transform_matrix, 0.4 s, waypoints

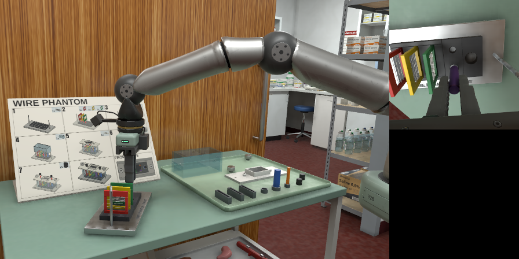R 718 -195 951, 0 0 -100, -24 -97 0, 13. Base. Camera 739 643 1242, -21 -96 -19, -98 21 4
matrix: 0.971 -0.240 0.001 0.718 -0.240 -0.971 -0.002 -0.195 0.001 0.002 -1.000 0.951; gripper: 0.013
base: 0.000 0.000 0.000

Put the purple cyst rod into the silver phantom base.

matrix: 0.971 -0.241 0.001 0.718 -0.241 -0.971 -0.002 -0.195 0.001 0.002 -1.000 0.940; gripper: 0.000
